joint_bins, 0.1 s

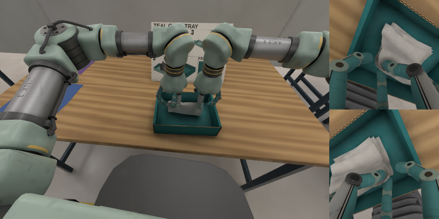R joints 103 25 -97 102 -113 103 9, 486 -80 896, 5 0 -100, -82 -57 -4, 16, tips 0 -5 144, 27 16 147, -5 10 144. L joints 101 19 -93 101 -117 108 22, 475 36 895, 5 1 -100, 90 -43 4, 16, tips 0 5 144, 27 -16 147, -7 -9 144. Torso joints 245. Base. Head 9 49. Camera 104 11 1278, 65 10 -75, 15 -99 0

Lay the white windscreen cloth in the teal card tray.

126 129 128 133 125 126 133 33 128 128 128 128 128 128 128 128 128 127 128 128 132 126 127 132 34 128 128 128 128 128 128 128 128 128 128 128 128 128 128 128
